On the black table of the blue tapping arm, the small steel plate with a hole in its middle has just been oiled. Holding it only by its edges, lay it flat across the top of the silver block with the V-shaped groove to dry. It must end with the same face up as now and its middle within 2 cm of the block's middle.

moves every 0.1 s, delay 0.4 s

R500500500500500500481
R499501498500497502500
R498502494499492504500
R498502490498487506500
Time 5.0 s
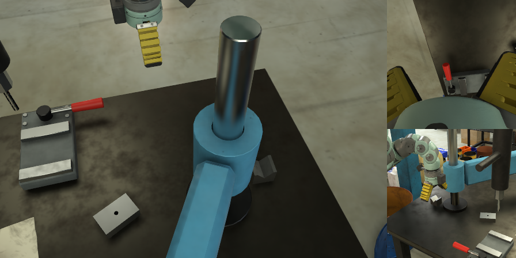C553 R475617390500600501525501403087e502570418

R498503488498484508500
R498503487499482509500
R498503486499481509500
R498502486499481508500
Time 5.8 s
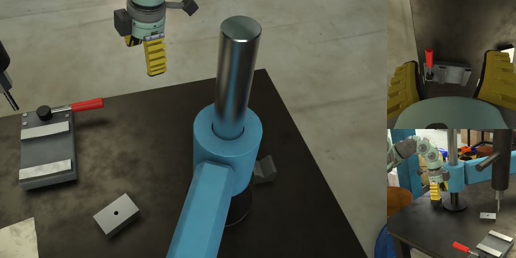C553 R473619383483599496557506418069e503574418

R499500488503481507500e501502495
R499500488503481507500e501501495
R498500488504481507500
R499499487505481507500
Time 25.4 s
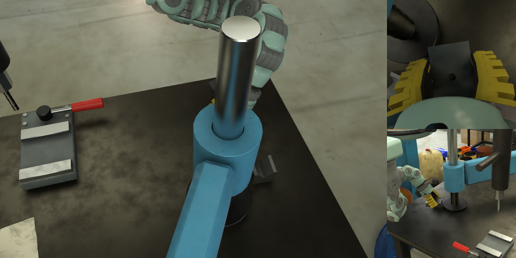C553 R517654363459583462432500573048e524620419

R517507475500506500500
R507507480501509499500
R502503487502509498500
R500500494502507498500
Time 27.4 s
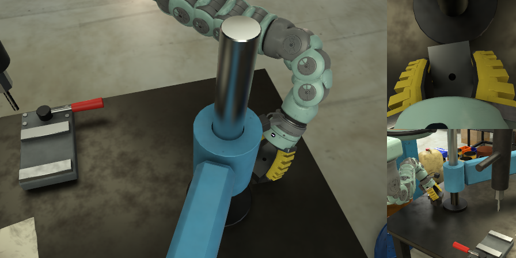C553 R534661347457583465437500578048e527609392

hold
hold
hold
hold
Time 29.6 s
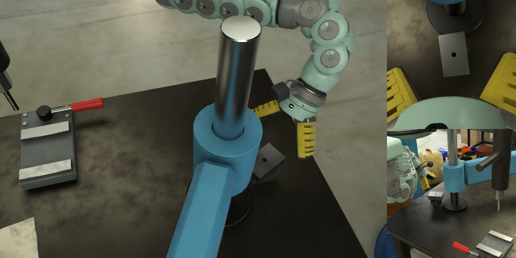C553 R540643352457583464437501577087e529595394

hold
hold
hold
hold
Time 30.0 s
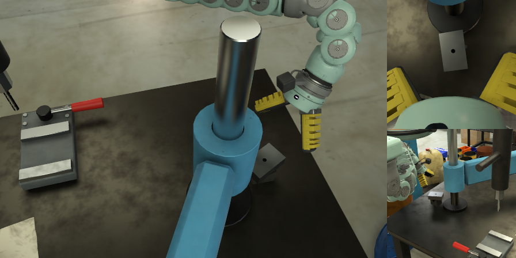C553 R541640353457583465437501578087e531589394

hold
hold
hold
hold
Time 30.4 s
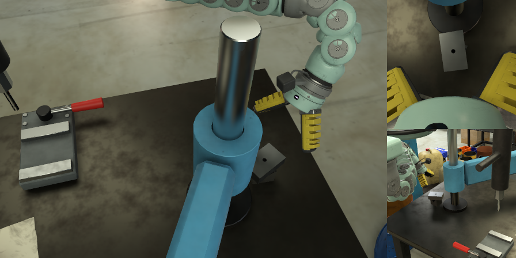C553 R541640353457583465437501578087e531589394

hold
hold
hold
hold
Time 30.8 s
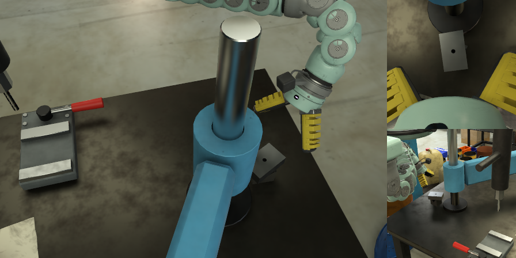C553 R541640353457583464437501578087e531589394

done
